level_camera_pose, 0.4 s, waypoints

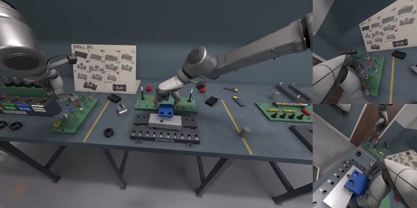R 42 356 397, 0 100 0, -100 0 8, 36, tips 13 14 134, 16 84 135, 7 49 68, -11 46 60. L -341 273 352, 0 100 0, 64 0 -77, 15, tips 15 -28 134, 16 -73 135, 7 -47 80, -11 -43 71. Base. Head 5 40. Camera 465, 0 65 76, 100 0 0
R510589349500600500400500508036t500500500i500500500m500500500r500500500 L415568338500600500564500423015t500500500i500500500m500500500r500500500 B500500500 E500500

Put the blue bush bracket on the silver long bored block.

R510590349500600499400500508021t502529495i504471493r500499501 Li500501500m500501500
